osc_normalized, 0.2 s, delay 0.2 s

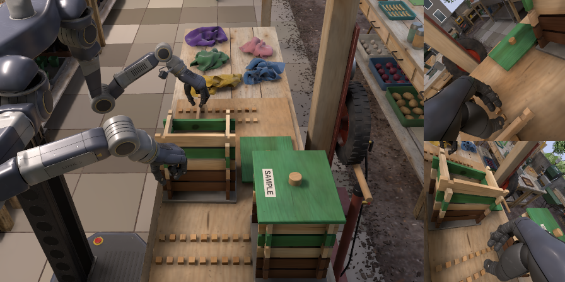R 429 -285 297, 0 0 -100, 70 71 0, 21, tips 15 28 125, 24 65 125, 7 65 125, -10 40 66, -21 39 60. L 452 298 137, 5 -1 -100, -98 20 -5, 15, tips 15 -32 125, 24 -62 126, 7 -62 125, -10 -40 66, -21 -39 59. Base. Camera 597 -1029 1025, -5 77 -63, 100 4 -3

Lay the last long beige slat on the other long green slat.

[0.000, 0.000, 0.000, 0.000, 0.000, 0.000, 0.55, 0.000, 0.000, 0.000, 0.000, 0.000, 0.000, 0.000, 0.000, 0.000, 0.000, 0.000, 0.000, 0.000, 0.000, 0.000, -0.010, 0.165, -0.150, -0.005, -0.002, 0.091, 0.68, 0.000, 0.000, 0.000, 0.000, 0.000, 0.000, 0.000, 0.000, 0.000, 0.000, 0.000, 0.000, 0.000, 0.000, 0.000, 0.000, 0.000, 0.000]
